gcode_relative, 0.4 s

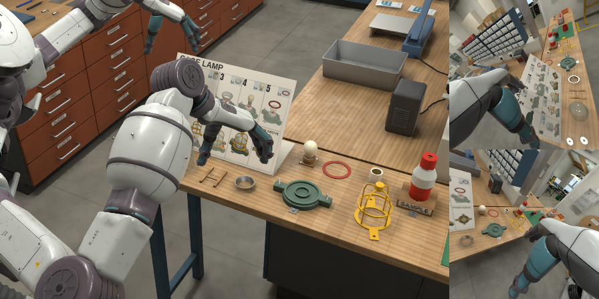R 686 -237 298, 0 0 -100, 100 0 0, 119, tips 21 -14 152, 34 130 154, 9 130 155. L 580 265 343, 0 0 -100, -100 0 0, 119, tips 22 14 152, 34 -129 154, 9 -130 154. Base. Camera 535 -1157 1021, 11 79 -60, 99 -15 -1

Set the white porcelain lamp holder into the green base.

M100 (base) 3.1 -16.3 1.1
